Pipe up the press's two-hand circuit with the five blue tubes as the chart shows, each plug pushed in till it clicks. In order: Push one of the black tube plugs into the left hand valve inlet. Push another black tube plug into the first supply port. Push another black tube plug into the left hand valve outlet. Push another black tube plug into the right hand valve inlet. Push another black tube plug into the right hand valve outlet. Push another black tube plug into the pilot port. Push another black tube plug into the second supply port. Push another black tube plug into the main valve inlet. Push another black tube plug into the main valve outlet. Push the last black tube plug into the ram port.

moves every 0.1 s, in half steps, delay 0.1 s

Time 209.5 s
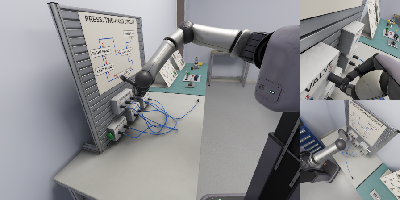C526 R473578413450584521538500593000t511535603i514545605m505537554r492535549e538505418

Rt502502500i501494498
R485500504i501495498
R499500498t502498501i500500499m500500502r500499502
R514498495t501491501i499507500m500499504r500498505
R532486503499492498500t501487501i499512500m500499507r500498506
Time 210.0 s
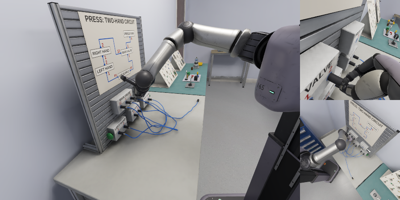C526 R473578413450584520537500593000t511535603i514545605m505537555r492535548e538504418

R553476518498486491500t501488501i499512501
R582478546496474481500m500500504r500500503
R602494571494462472500t500497500
R612514584494454465500
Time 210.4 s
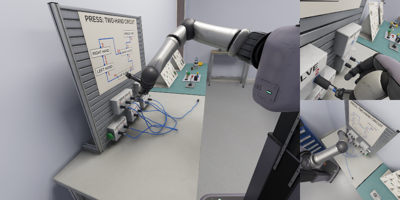C526 R481576416452586516530499595012t513522605i513557605m506536561r492533554e545501425

R612528584495450459500
R610534578498450457500e643556588
R606534568502450456500e645582574
R592532556507456460500e632604557
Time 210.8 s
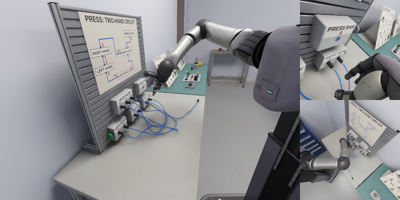C526 R500579430470595502503499600013t513521604i513558605m506537562r492534555e568504443

R578530544511460464500e621642535
R566530536513464468500
R573532538519464466500
R587536547529462461500
